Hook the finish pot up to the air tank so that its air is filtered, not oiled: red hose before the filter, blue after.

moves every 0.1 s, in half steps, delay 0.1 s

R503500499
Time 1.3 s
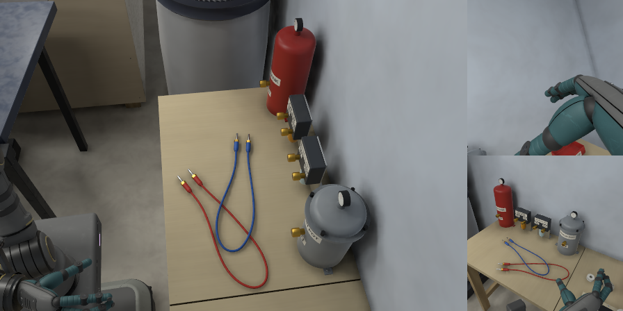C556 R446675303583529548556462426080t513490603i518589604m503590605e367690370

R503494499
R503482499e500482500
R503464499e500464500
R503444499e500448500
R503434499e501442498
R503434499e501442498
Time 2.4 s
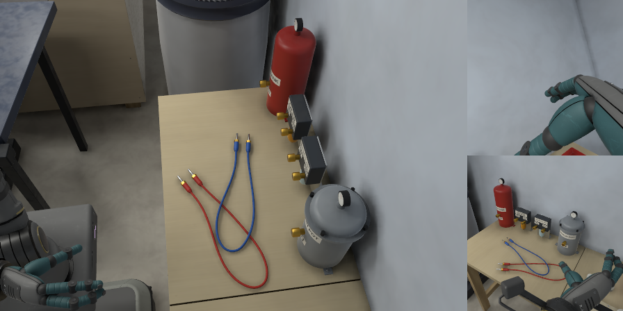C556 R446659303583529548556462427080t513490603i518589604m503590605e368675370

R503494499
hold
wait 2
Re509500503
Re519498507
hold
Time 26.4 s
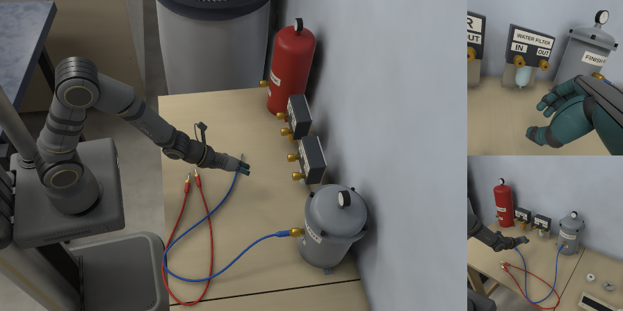C556 R508762418543584534584477451025t513521605i518558606m504558605e419667405

R495570560494458511500
R498562540495466509500
R500542523
hold
hold
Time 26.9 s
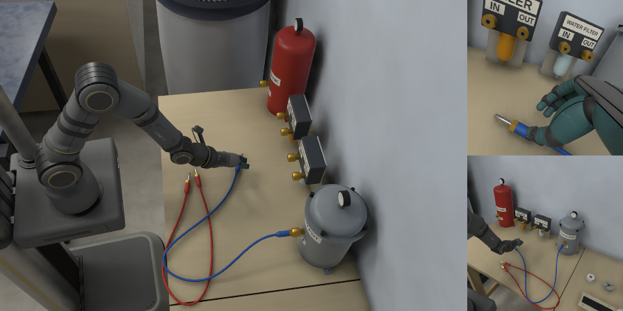C556 R506774428529588539595481474025t513521605i518558606m504558605e428672407

hold
hold
R504512501
R506524506
R507532509
R507534511
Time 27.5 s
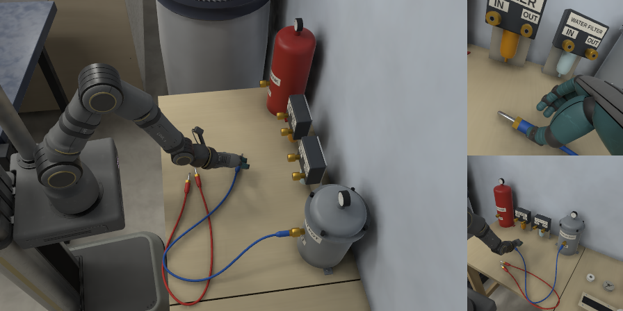C556 R506776429528588539595481475025t513521605i518558606m504558605e430673407

R505530508
R504528508
hold
R501510503
Rt500502500i500496500m500498500
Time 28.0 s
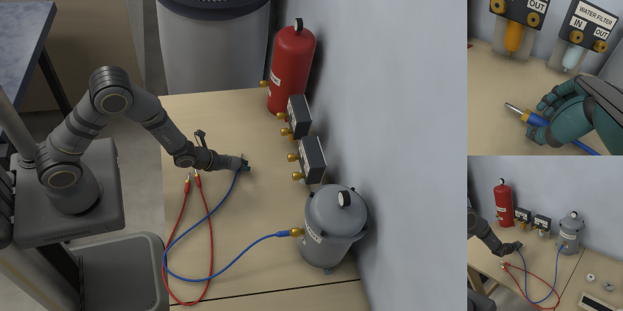C556 R507781431528588539595481474024t513521604i518558606m504558605e434677410

Rt500504500i500494500m500496500
Ri500494499m500496500
Rt499503500i500494499m500496500
Rt498503500i500494500m500496500
R502504501i500498500m500496500
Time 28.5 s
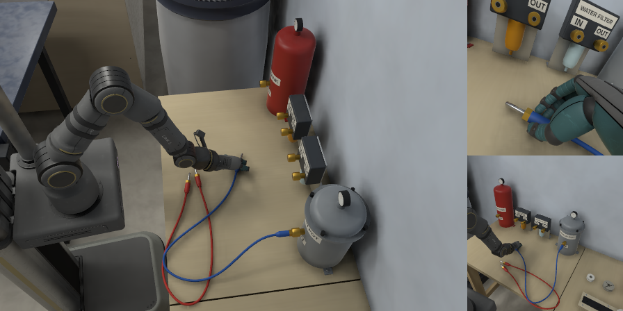C556 R507782431528588539595481475015t514525604i518552605m504554605e434677410

Rt498498500i499502500m500495500
Rt498500500i499500499m500499500
Rt499505498i499494498m500499499
Rt500512497i500490498m500498499
Rt500515495i500489497m500496498
